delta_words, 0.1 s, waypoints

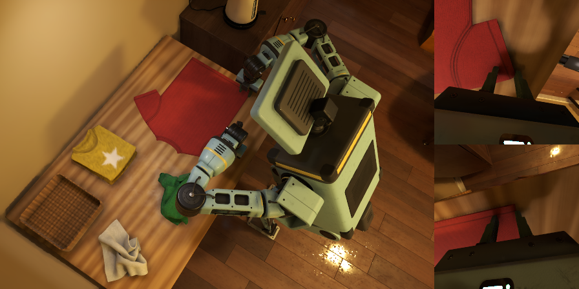R 271 1398 829, 0 100 0, 84 0 -54, 36. L 188 1397 518, 0 100 0, 85 0 -53, 35. Base. Camera 1412, 9 92 37, 100 -10 0

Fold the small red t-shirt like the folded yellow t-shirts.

R down 4 ccw 1 open 1 L down 3 tipright 1 open 1 B500499500
